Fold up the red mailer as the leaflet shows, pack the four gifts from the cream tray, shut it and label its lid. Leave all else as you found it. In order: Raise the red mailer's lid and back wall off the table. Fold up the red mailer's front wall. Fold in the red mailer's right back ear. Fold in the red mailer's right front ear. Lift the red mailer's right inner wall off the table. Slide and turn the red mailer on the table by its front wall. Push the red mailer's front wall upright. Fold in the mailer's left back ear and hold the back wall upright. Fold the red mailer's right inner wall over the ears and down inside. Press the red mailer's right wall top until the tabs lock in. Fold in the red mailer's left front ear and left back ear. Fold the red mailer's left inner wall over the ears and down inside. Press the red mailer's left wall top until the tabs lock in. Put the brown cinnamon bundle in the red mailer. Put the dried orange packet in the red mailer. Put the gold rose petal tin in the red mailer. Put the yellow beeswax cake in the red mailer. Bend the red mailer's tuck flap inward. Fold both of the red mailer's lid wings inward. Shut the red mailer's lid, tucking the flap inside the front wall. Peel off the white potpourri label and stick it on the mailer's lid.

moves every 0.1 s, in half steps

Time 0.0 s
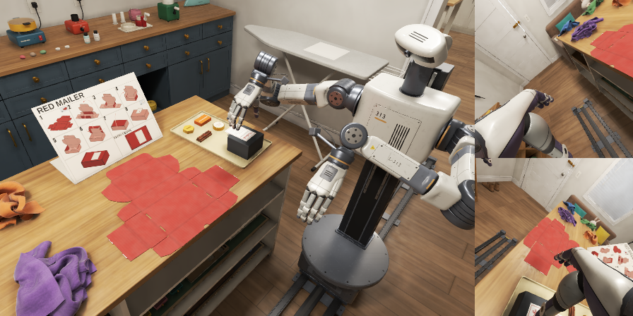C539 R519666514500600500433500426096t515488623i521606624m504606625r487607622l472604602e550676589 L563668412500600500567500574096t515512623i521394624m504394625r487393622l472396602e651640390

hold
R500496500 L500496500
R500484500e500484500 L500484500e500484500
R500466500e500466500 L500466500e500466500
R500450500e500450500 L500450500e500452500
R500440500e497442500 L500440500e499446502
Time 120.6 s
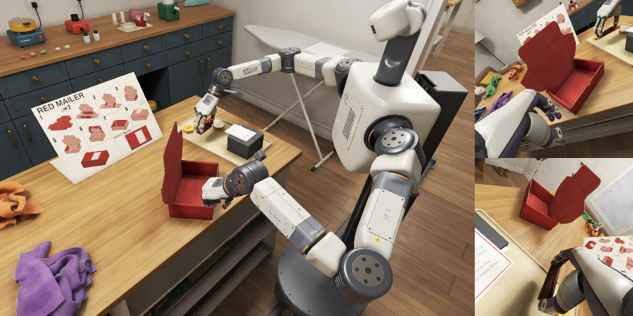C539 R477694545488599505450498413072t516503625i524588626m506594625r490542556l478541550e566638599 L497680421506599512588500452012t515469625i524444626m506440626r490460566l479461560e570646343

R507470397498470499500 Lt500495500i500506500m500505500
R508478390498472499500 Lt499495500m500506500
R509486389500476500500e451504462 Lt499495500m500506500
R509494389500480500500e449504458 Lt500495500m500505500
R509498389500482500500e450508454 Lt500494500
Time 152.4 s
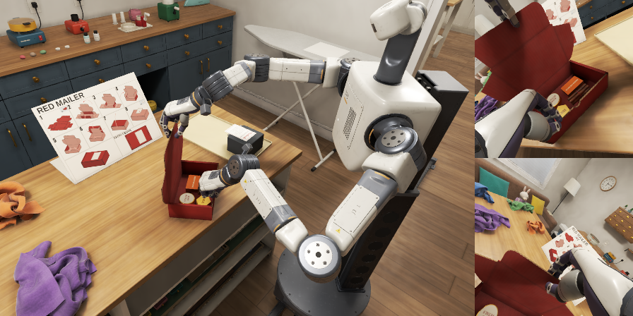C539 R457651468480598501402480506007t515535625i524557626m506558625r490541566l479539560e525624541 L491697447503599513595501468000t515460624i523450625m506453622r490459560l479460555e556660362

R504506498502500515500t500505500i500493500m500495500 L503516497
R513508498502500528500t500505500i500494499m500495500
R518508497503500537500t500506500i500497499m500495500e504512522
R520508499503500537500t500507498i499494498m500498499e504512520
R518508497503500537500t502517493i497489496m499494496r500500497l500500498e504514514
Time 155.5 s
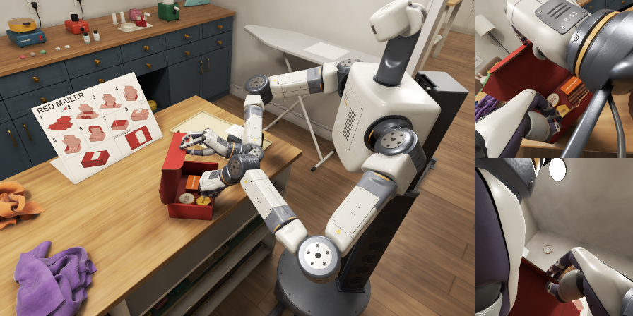C539 R467665467407536505464407502015t515533624i523563628m504564626r490542557l478541552e530649544 L491697447503599513595501468000t515460624i523450625m506453622r490459560l479460555e556661362

R504488498501502487500t500491500i500514495m501506500r500498506l501498505
R511474499499502480500i500510496r500499504l500499503e495476509
R530458499497500470500t500496501i500504499m501502500r500500503l500500502e494468516
R550450501495500466500i500498501m501502499r500501504l500500502e494466519
R555460513489502470500i500496502 L502498491501496498500t500498499i500499500m500495503l500500501
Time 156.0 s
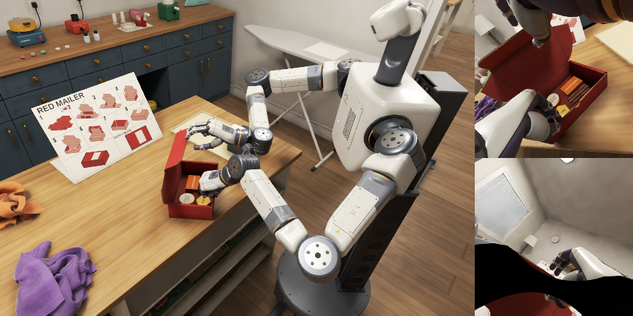C539 R475657468416554504446416504033t515524625i523573624m506570625r490541563l478539556e529644547 L491697447503599513595501468000t516460624i523450625m506453622r490459560l479460555e556661362

R542478534480504474500r500500502 L499470483506492500500t500506500i501492501m501487504r500500502l500500502
R528494551470506479500r500500502l501500502 L494452471513484501500t500515500i502481502m500482502r500501505l500500503
R523500559466508484500 L490450462520476501500t500517501i500485501m500481501l500500502
R526502562465508485500r500499501e528518559 L491462452524470503500i500486500m500488500l500500502
R524504561466508484500l500500501e531516559 L492468448526468504500i499494499r500500502
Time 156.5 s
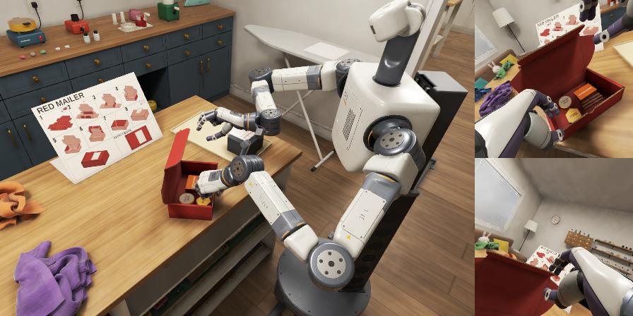C539 R483656480426567492434430527032t515523625i523571625m506570625r490540566l479539559e534646559 L490687439499596527599505486030t515476624i524432626m506431626r490460565l478460558e561659356

R521504558466508484500e533512560 L491470447524468505500
R518504558465508483500 L491470450524468505500l500501501
R510506556463506484500 L488472453526468504500
R497508553466506484500 L487470454526468504500
R482512545466508484500 L477470459526468504500l501501501
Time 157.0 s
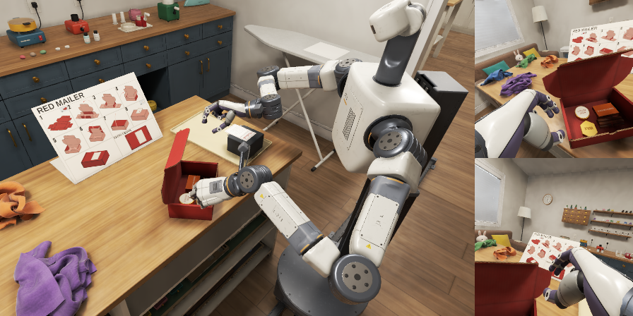C539 R485657493435572475428451549032t515523625i523571625m506570625r490540566l479539559e543650573 L486679427485588545598509515032t515477625i524430626m506430626r490460566l478461559e571657348

R469514539466508484500e528502535 L465470467526468504500
R457518537466508484500 L453470475526468504500
R452518537466506484500 L444470485524468505500
R450520536466506484500 L440468490524468505500e473516525
R450518533466506484500 L436468492524468503500
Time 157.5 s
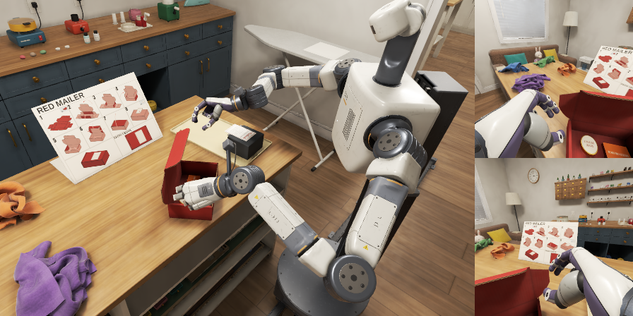C539 R475661501443571458426478564032t515523625i523571625m506570625r490540566l479539559e550651581 L473671423468576557590506543032t515477625i524430626m506430626r490460567l479461560e570660350

R450520533466508484500 L435468489524468503500
R451518532466508484500 L436470492524468505500
R461516527472506486500e512500511 L448474492520474504500
R480508514e506496508 L474486499511486502500
hold
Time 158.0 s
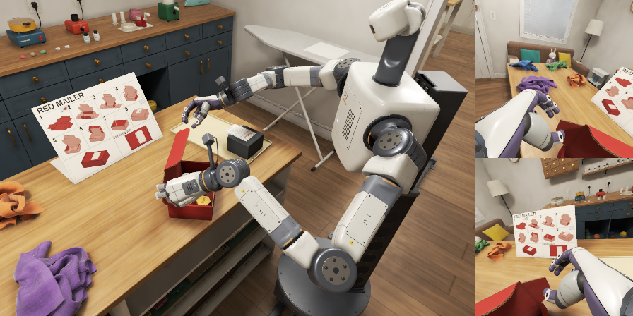C539 R466665507448566446428500569032t515523625i523571625m506570625r490540566l479539559e553652583 L461664422455566560580500560032t515477625i524430626m506430626r490460567l479461560e563664358

L501502498
hold
hold
R500500500499500502500
R500500500
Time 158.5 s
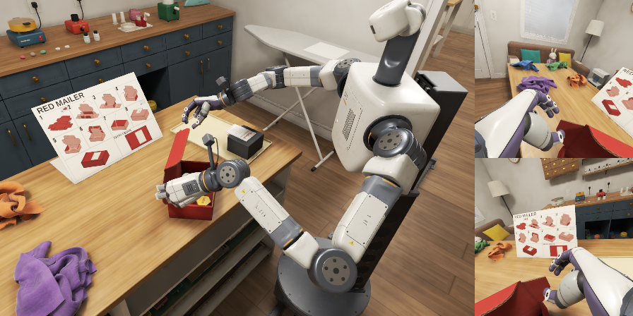C539 R466665507448566446428500569032t515523625i523571625m506570625r490540566l479539559e553652583 L461665422454565560580500560032t515477625i524430626m506430626r490460567l479461560e563664358

L502502501
hold
hold
hold
R489514488 L492512512
R477526477500498500500t500504499i500496500m500496500 L484524521t500498500i500502500m500501500
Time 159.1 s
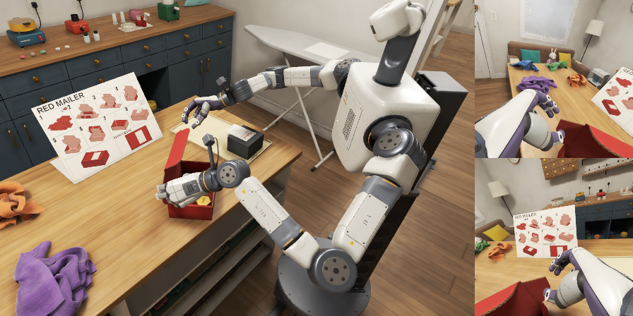C539 R466665506447565446428500569032t515523625i523571625m506570625r490540566l479539559e553652583 L461665422454565560580500560032t515477625i524430626m506430626r490460567l479461560e563664358

R471536469t501508498i500497499m500498499 L477536530t500492499i500505499m500504499r500500499l500500499
R470536471t500504500i500496500m500497500 L474536530t500496500i500504500m500503500
R478528476t501507498i500497499m500498499 L481530525t500491498i499505499m500505499r500499498
R488518484t500498501i500499501m500499501 L488518516t500501500i500499500m501500500r500499500
R495510488t500504499i500499500m500498500l500500499 L497510513i500501500m500502500l500500501
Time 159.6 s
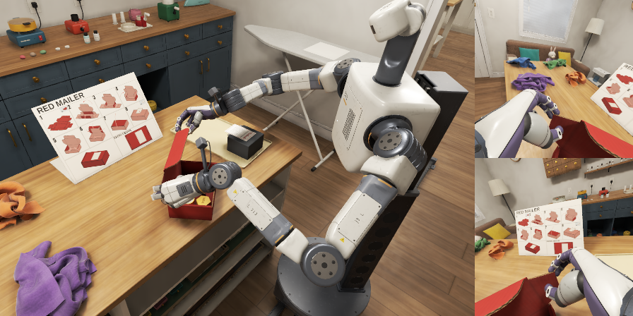C539 R460672501447566446428499569022t516531623i523567625m506569624r490540566l479539559e550656577 L456672427454566560579500561021t516469623i523434625m506432625r490460565l479461559e559668364

Rm500497500r500501498l500500498 Lt499499501i500499500m500500501r500500501
Rr500500497 Lm500500501
Rt500504499i500497499m500496499l501501498 Lm500499500
Rt500505499i500497499m500497499r500501498l501501498 Lt500495500
Rt500499501i500496500m500497501r500500503l500500502
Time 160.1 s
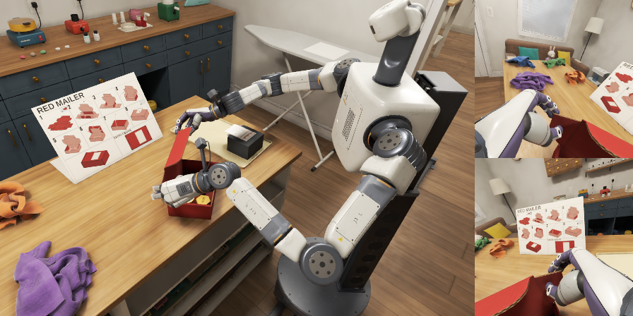C539 R459673499448566445427500569015t515535623i523564624m506565624r490540563l479540557e549657576 L455673429455566560580500560021t515468624i523433625m506430626r490460566l479461560e559669365

Rt500498502l500499503 Lt500496500
Rt500499502m500497501 Lt500496500
Rt500502501i500497500m500495500 Lt500496500
Rt500504500i500496500m500495500 Lt500496500
Rt500505500m500495500 Lt500496500
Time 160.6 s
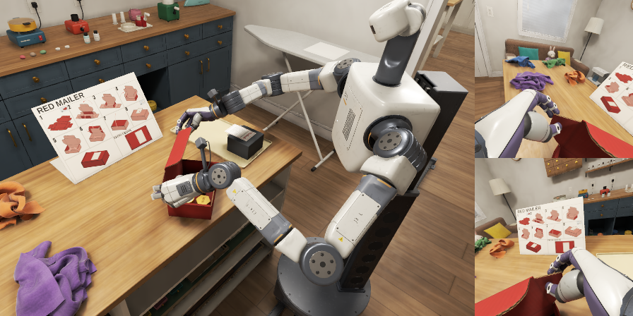C539 R459673499448566445427500569010t515535625i523560625m506560626r490540566l479539559e549657576 L456673429455565560580500560015t515462624i523433625m506430625r490460566l479461560e559669365

Rt500505500i500496501m500501500 Lt500496500
Rt500500499i500496501 Lt500500499m500501500
Rt500499499i500495500 Lt501493497i500504499m500505498r500500499l500500499
Ri500493499 Lt500498500i500504500m500505500r499500500
Rt501511497i499495498m500494498r500500499l500500499 Lt500499501m500505500
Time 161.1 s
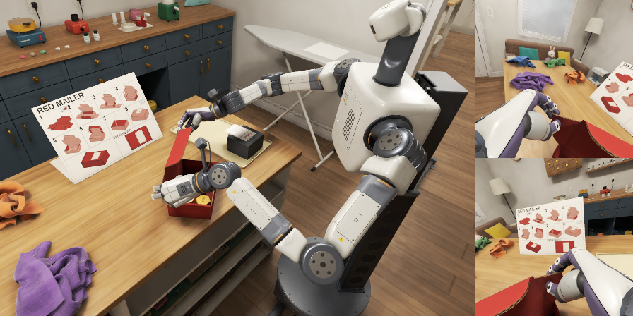C539 R459673499448566445427500569007t515536624i524553626m506562626r490540566l479539559e549657576 L456673429454565560580500560006t516456623i523436625m506433625r490460566l478461559e559669365

Rt502521493i498493496m500490496r500500497l501500497 Li500503501m500498501
Rt503527489i497491495m499487494 Li500504500l501500500
Rt503523490i498490495r500500497 Li500505500r501500500
Rt504521491i498489495r500500497l501500497 Li500506500
Lt500496498i500502499m500503499
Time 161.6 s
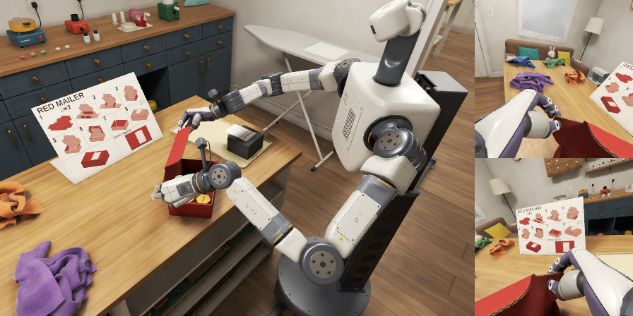C539 R459673499448566445427500569000t514542623i523552624m506559625r490540563l479539557e549657576 L456673429454565560580500560006t515457625i524440626m506431626r490460566l479461559e559669365

Rr500500497 Lt501489496i499505498m500507498r500500498l500499498
Rr500500497l500500498 Lr500500497l500500497
Li499505498l501500497
Lt501491497i499506498m500504499r500500497l501500498
Rr499501498l500501499 Lt502489495i499508497m500505498r500500497l501499498
Lt502487494m500505498l500500498
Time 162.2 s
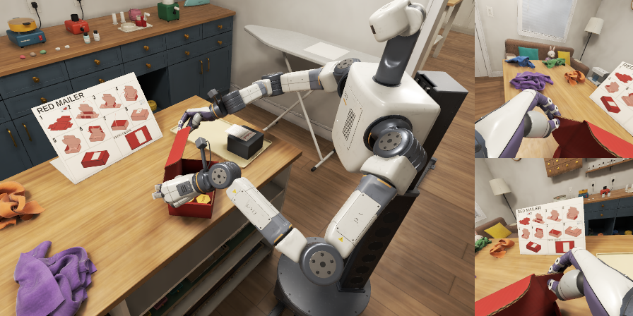C539 R459673499448566445427500569000t514541623i523552624m506559625r490540558l479539553e549657576 L456673429455566560580500560000t515453623i524442625m506437624r491460561l479460555e559669365

Li498508497r500500497l500500498
Rr500501499l500501499 Li498509497l500500498
Lt502488495m499505498r500500497l500499498
Ll500499498
Rr500501499l500501499 L501498498r499499498
hold
hold
Rr500502499 L498498499t503488495r500499499l500499499
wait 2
R522502496501514498500e497506492 L524502503500486500500r500498499
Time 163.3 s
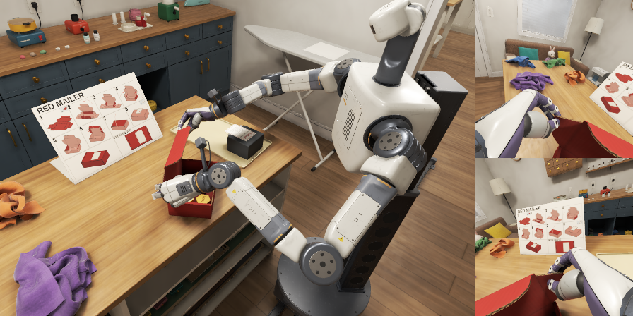C539 R459673499448566445427500569000t514541623i523552624m506559625r490543556l478542551e549657576 L455673429455566560580500560000t515453623i524442625m505438623r490458556l478458551e559669365

R543504490501526498500e491514479 L546502505499472502500
R553504482500532500500e488522465 L553504512499466502500
R544504477500530503500e484524457 L542504518500470503500t503485494i498510496m500506498
R533506471499528504500e481524449 L535506527502474504500t504484492i498511495m500507497
R530510462499526504500 L534508535502476504500t505483492i498513495m500510496
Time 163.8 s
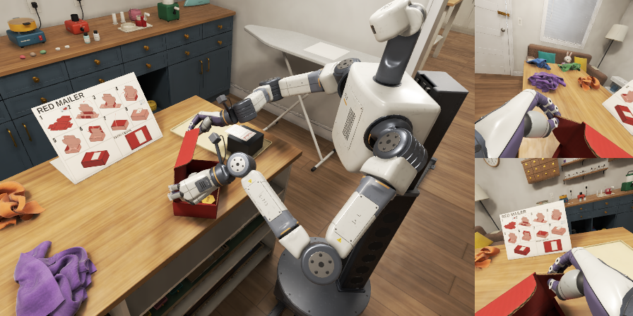C539 R468673497436565459445499584000t514543623i523553625m506559625r490543556l478542551e547661569 L465673430440565547563502578000t514450622i524441625m505436624r490457556l478458551e561675370

R527510454499524504500 L531510543502478504500e490526545
R524512452499520507500t503518492i497485494 L527510548503480505500t504486494i497516494m500512496
R520514456498512509500t501518492i497486495m500494497 L522512545503486508500m500509497
R517518459501506508500 L518514537502494510500t502484492i496517493m500505498
R512516468500500506500 L510512525t501481490m501502499
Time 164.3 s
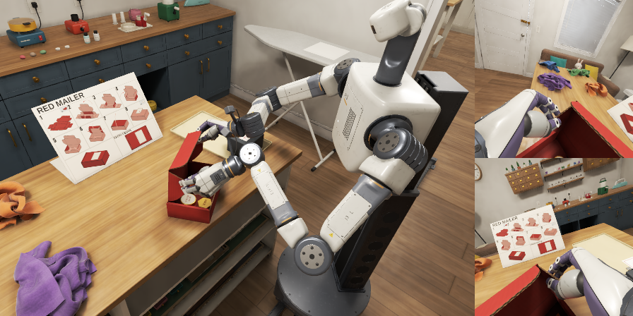C539 R474674490425560470460496592000t518543623i523557626m506555623r490543556l478542551e543666557 L471675438429560537549504587000t518454624i524439626m505443622r490457556l478458551e561681379

Rt499519491i497483493m500495498 L504508514500502503500t500479489i497515494m501500500
Ri498484493
R498510490t498518491i498485494m500495498
Lt498480490
R498510487
Rt498516493i497488495m500496498
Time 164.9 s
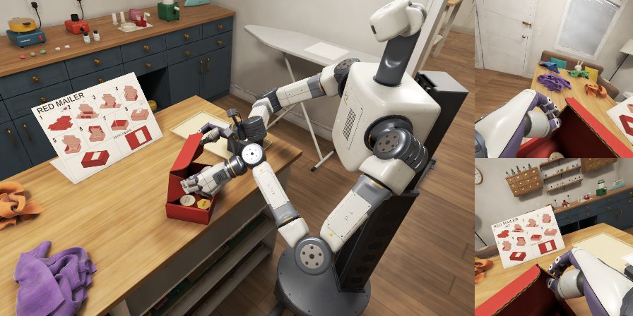C539 R474675489424558471461495592000t518543623i524557626m506555623r490543556l478542551e543667556 L472675438428559537549505587000t518454623i523437626m506442622r490457556l478458551e561682380

R495510485t499507497i499495498m500498499 L502504507
R490508481500498494500t500499500i500501500m500501500 L503504508500504497500
R486508480t500497500i500502500m500502500 L506504508501504496500
R483506480500498494500m500502500 L508504507500504494500t497480490m500500501
R483504480500496494500 L509506508500504494500
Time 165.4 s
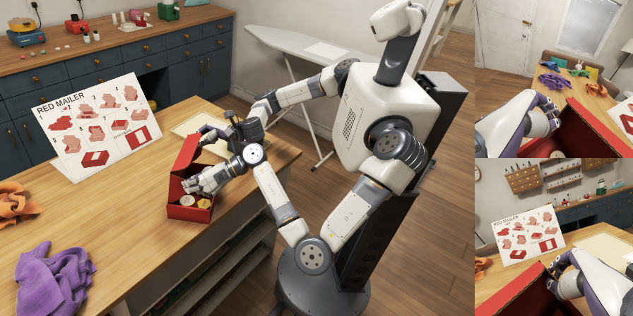C539 R473675487425560471461496592003t518541623i525562626m506557623r490543556l478542551e542667553 L472675438429559537549504587000t518454623i523437626m506441622r490457556l478458551e561682380

R486500480500498494500 L511506509500504494500
R490500484i500494499m500499500e489490488
Ri499492498 L505506510
R497502492i499490498 L502506510500506497500t496481490m500502499
Ri498488497
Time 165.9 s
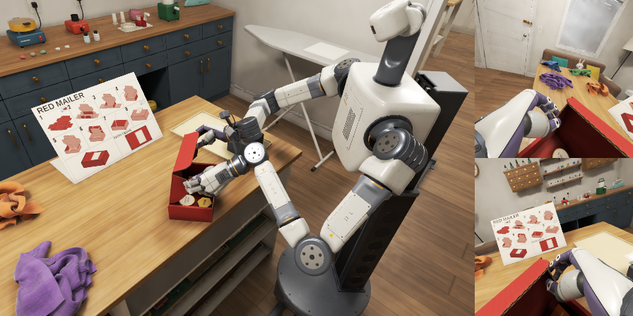C539 R471675485427562471462497592008t518539623i525567627m506558624r490543556l478542551e541666551 L474675438430561537548503587000t517454623i523436626m506441623r490457556l478458551e562682380

Ri498487497
R504506490500496503500i498486496 L506510511500504500500
R519514490499496510500t499501500i498485496 L519522511501506508500
R533524489500496518500i498484496 L532538512501506517500e542518479
R543536487502496525500t499502500i497483495m500498500e536546505 L539552510502506525500e559524472
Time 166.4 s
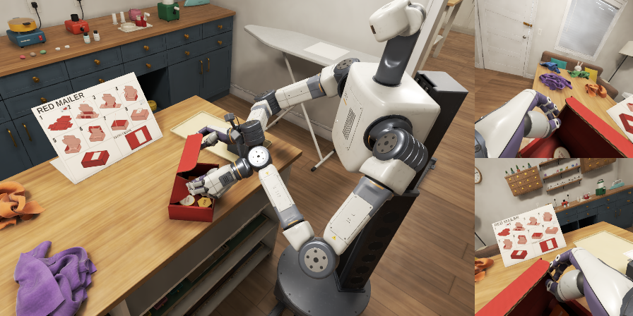C539 R474677485423557472462495592007t517539623i526566627m506557623r490543556l478542551e543668552 L477678438426556537548506587001t517454623i523436626m507441623r490457556l478458551e566684378

R545546488502496531500i496483495e548560502 L539562510502506528500t495481490m500501499e566526476
R543556487502496534500i496482494e559568499 L535574509502506531500e571528479
R535554490502496531500i496482494e558558500 L527570502503500530500e562524490
R527544505503496524500t500503499e556548509 L517552486507488522500t505489495i499507498m499505498
R517524514501498514500i497490496e545532515 L511526478508484512500t505495498i500503499m499503499r500500501l500500501
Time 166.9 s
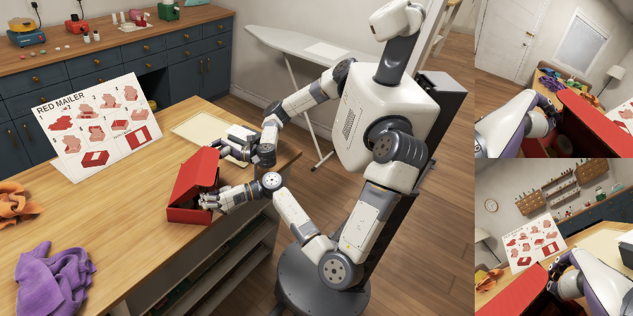C539 R482687484411537472464483592002t518538624i524555624m506555623r490543556l478542551e555681553 L484691438414535536544515589000t512447620i522446623m506438623r490457556l478458551e581690375

R509512514t499505498 L505510486506488505500t503510504i501494502m500501502r500503510l501503509
Ri498494497 Lr500503510
Rt498507498i499495498 Lm501502502
R500506500t498507497i499496498 Lt501504502m500504501l500500502
Rt497508497i499497499 Lm500505500
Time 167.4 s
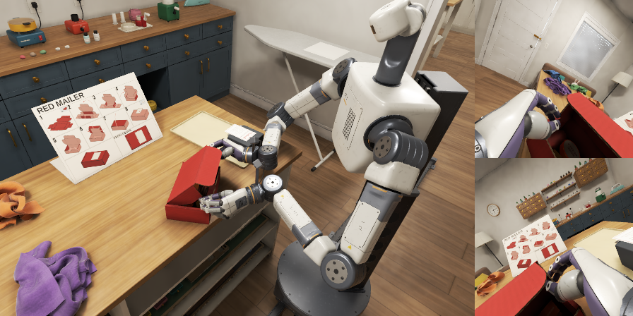C539 R483687486410534472465483592002t519537624i524554624m506555623r490543556l478542551e558683554 L485692436411532533539514591001t515456624i523440625m507440626r490460565l479462559e582691376

R500500500500500500500i499498499 Lm500506499
Ri499498500 Lm500506499
Rt497508497i500499500 Lm500505500
Ri500499500 Lt500496498i500502499m500501499
Rt497508497i501500500 Lt501485494i499507498m499505497r500500498l500499498
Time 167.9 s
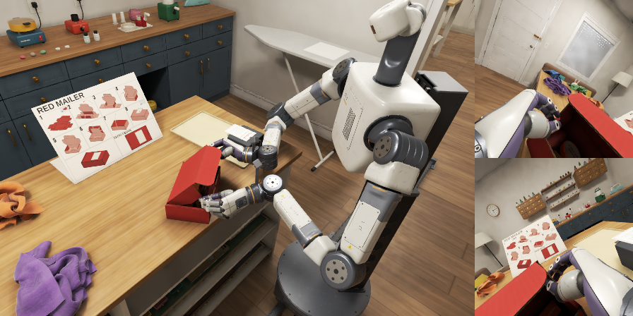C539 R484687486410534472465483592002t518539623i523557625m506555623r490543556l478542551e558684554 L485692436411533533539514591000t515457625i523440625m506447625r490460566l479461559e582691376

R499504502 Lt503477489i499512496m499509494r500500497l501500497
R496508502501498498500i501500500 L497504503t502480491i499510497l501499497
R496512502e511508502 L495506503t501491497i500504499m500505498r500500497l501499497
R496512502501498498500i500500501e511508502 Lt499501500i500499500m500501500r500500497l501500497
Ri500499500e507506501 Lt499501500m500501500l500500498
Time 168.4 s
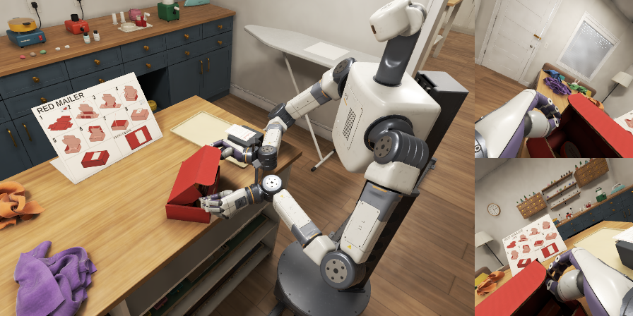C539 R483688486410534471464483592002t518541622i525560626m506555623r490543556l478542551e560685554 L484693436411532533539514591000t516452623i524443625m506447625r490460561l479460555e582691376

Rt496506498 Lt500501500i500499501m499500500r500499497l500500498
Ri499498499 Lr500499499
Lt499499500i499500500m500501499l500499500
Rt496505498
Rt496504499i499497499m500499499 Lt500490496i499505498m500505497r499500501l500500501
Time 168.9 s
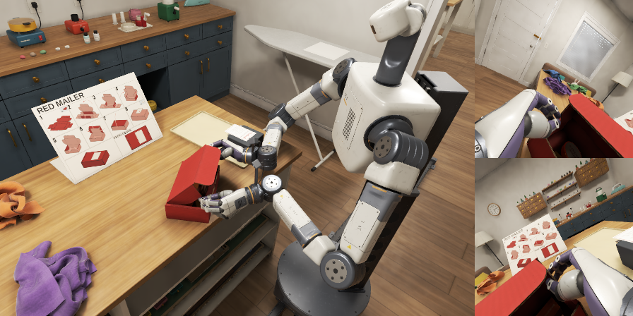C539 R483688486410534471464482592002t518542622i525561626m506556624r490543556l478542551e560685554 L484693436411532533539514591000t516454623i523442625m506447625r490459560l479460554e582692376

L497502503t500497499i500501499m500502499r499499498l500499498
Lt499499500m500501500r500499499l500500499
Ri499496499 Lt499500500
Rt497504499m499498499 Li500501500r500500501l501501501
Rt498503499 Ll501500502
Li500501500r500500501
Rt498501500m501503502r500497510l501498509 Lt499501500i500500501m500500499r500500501
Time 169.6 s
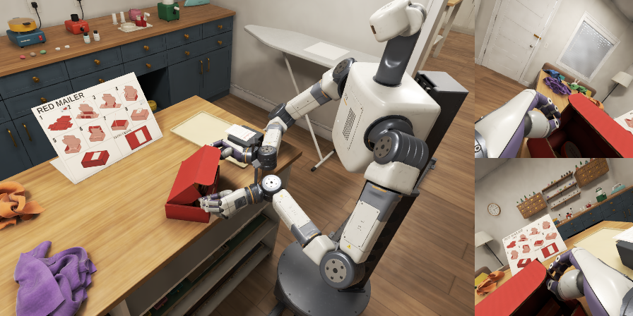C539 R483688486410534472464482592002t516541623i524561626m505555623r490543556l478542551e560685554 L484693436411533533539514591000t516454623i523442625m506446625r490458560l479460554e582692376

R498502499500498500500t499504498i499495498m501501501r500497508l501498507e510508498 L498502499t499507501i500498500m500496500r500501503l500500502
Rt500508497i498493498m501499500r500499503l501499503e511510496 Lt499514501i500495500m500491500r500501505l500501504
Rl500500498 Lt499516501i500494500m500490501
Ri499493498 Lr500501503l500501503
Rr499500497l500501498 Li501496501
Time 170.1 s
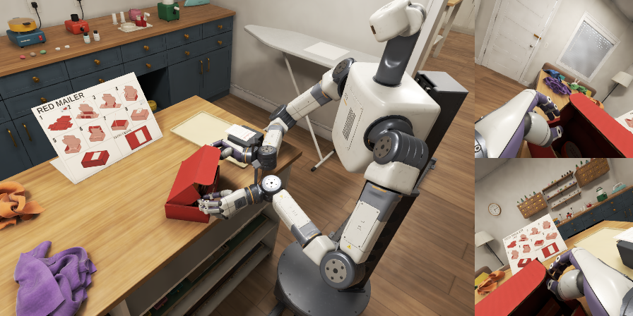C539 R483688486411534471464482591002t517541623i524560626m506556624r490541560l479540555e561686554 L484693436411533533539514591019t515470624i523436625m506436625r490460565l479461559e582692376

Rl501501498 Lt500502500r500500501
Rr500501497l501501498 Lr500500501
Rl500501498
R501502498 L498500499
R501504498r499501498l500501498 L498498496500504500500
R504508498e511508496 L497496495500510500500i500500499
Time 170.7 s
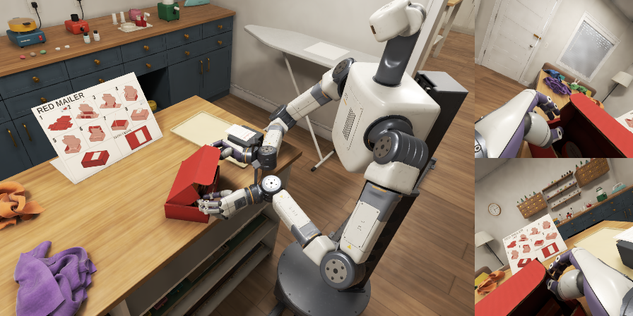C539 R483689486410534471464482592002t517541623i524560626m507556624r490542557l478541552e561686554 L484693436412533533539514591021t515471624i524435626m506436625r490460566l479461559e582691376

R504512498e517512496 L494494495500510500500
R505514497 L486492498500506500500
R504516498 L477488502i500500501
R503516500 L473484503
R503516500 L479486503
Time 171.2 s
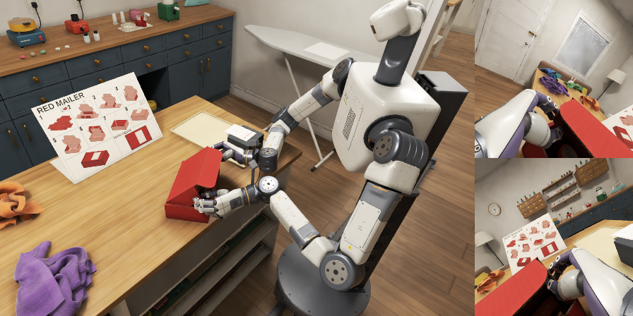C539 R484691486410534471464482592002t518542623i524561626m507556624r490543556l478542551e564688553 L480691436413533537544514589021t515471624i524434626m506436625r490460566l479461559e580689374

R503510500t497507498 L489492501i500502500
Li500501500
hold
Lt500495500i500502500m500505500
L500500500
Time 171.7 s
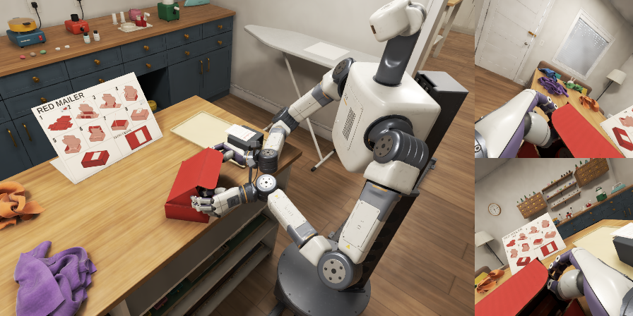C539 R484692486410534471464482592002t517541623i524561626m507556624r490543556l478542551e564688553 L479690436413533537544514589017t515469625i524436626m506438626r490460566l479461559e579689374

Lt500495500m500505500
Lt500495500m500506500
R500504500 Lt500495500m500501500
Lt500495500
Lt500495500
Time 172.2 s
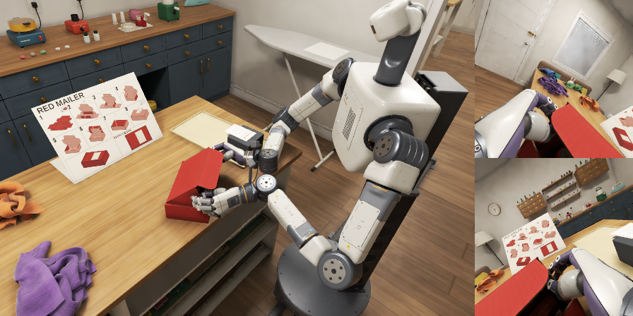C539 R484692486410534471464482592002t517541623i524561626m507556624r490543556l478542551e564688553 L479690436413533537544514589008t515462625i524437626m506441626r490460566l479461559e579689374

Lt500495500
Lt500499499i500503499m500502499
Lt500496498i499505499m500504498r500500498l500500499
Lt501493496i499507498m500506497r500500497l501500497
Lt501492497m500506498
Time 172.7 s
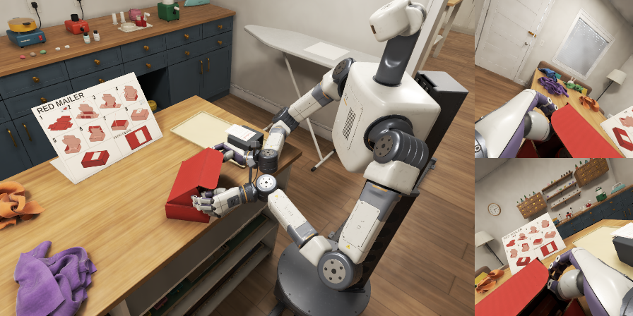C539 R484692486410534471464482592002t517542623i524561626m507556624r490543556l478542551e564688553 L479690436413533537543514589001t515457623i523439625m506443624r490460564l479461558e579689374

Lt501494498m500504499r500500497
Lr500500497l501499498
Lt500493497l501500498
Lr500500497l500500498
Lr500500497l500500498
Rt498505498i499495499 Ll500500498
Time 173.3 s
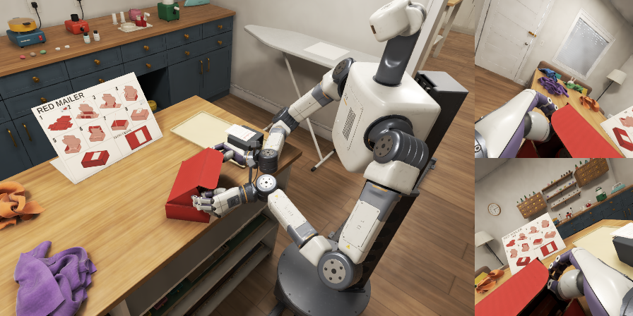C539 R484692486410534471464482592002t517542623i524561626m507556624r490543556l478542551e564688553 L479690436413533537543514589001t516457623i524440625m506443625r491460559l479460554e579689374

R500504503t499502500i500498500m500499500 L498502496
R500504506t500499500i500501500m500501500 L498502493t500494498r500499498l500499498
Rt500497500i500503500m500504500 Lt500496499i500503499m500503499
R499502504t499496499i500505499m500506500 Lt500497499i500501499m500501499l500499499
Rt498480500i500516500m500517501r500499504l500498504 Lt500496499i500501500r499498500l500499500
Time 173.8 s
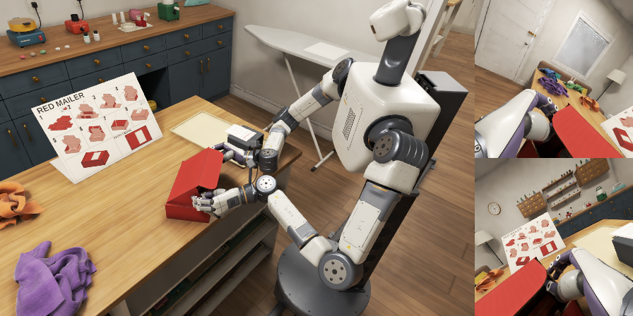C539 R484692487411534471463482591011t518537624i525565625m507561624r490543556l478542551e565688554 L479690435413533538544514589001t516458623i524440625m507444625r491459557l479459552e579689374

Rt497465499i499521500m500523501l500499503
Rt498463499i499524500m500527501r500498507l501498506 Ll500500501
R506496502t499479500r500500504l501499503 Lr500500501
R538484514m500510500r500500504l500500503e532514515
R570470529t500501501m500504500r500500502l500500502e553520528
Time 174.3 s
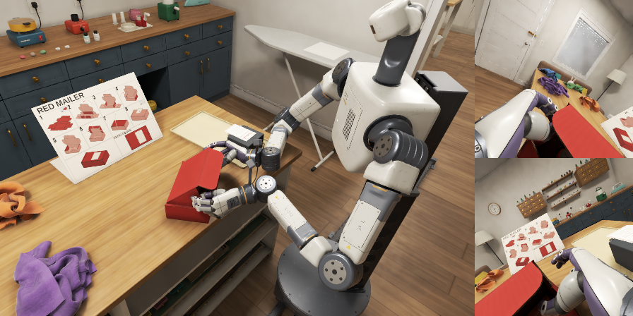C539 R489690489411534471463482591074t515501624i524591626m507590625r490541563l478540557e566689555 L479690435413533538544514589001t516458624i524440625m507444624r490458558l478459552e579689374

R580452536501500498500r500500502e563522531
R560440531503498497500r500500502e541510525 Lt499495498i500502499
R529444515509490489500l501500501 Lt499497499
R505458497516482482500r500499501
R490468484523478477500r500499501
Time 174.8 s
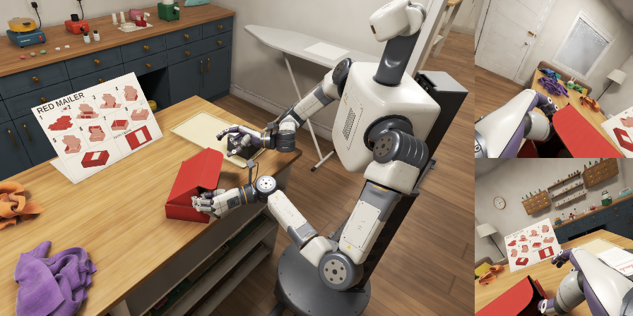C539 R499679493417545467454479587074t515502624i524591626m507591625r490541566l479539559e574690561 L479690435413533537544514589001t516458624i524440625m507443624r490458558l478459553e579689374

R486474477522478474500l500500501
R483474474522476474500
R483476474522476474500
R481474476522476474500e445466490
R481474476522476474500e442464487
